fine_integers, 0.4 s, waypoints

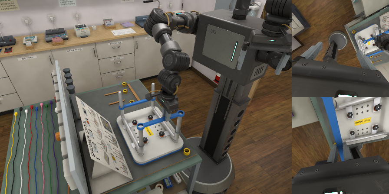R 511 63 263, 0 0 -100, -16 -99 0, 17. L 302 281 557, 0 0 -100, 64 -76 0, 110. Base. Camera 937 552 876, -43 -67 -61, -84 54 -1
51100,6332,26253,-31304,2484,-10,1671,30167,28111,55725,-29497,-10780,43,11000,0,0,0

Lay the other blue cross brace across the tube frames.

51151,6265,19643,-31301,2486,-15,0,30177,28086,55730,-29493,-10777,40,11000,-5,-1,-2
